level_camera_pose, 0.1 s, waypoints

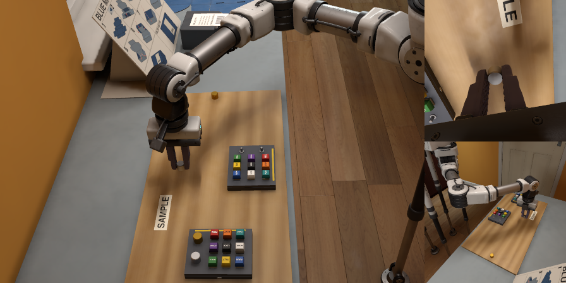R -146 814 829, -1 100 0, -100 -1 7, 18. Base. Camera 885, -6 67 74, 100 9 0
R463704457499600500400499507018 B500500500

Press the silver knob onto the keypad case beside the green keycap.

R482702466500600499400500506000
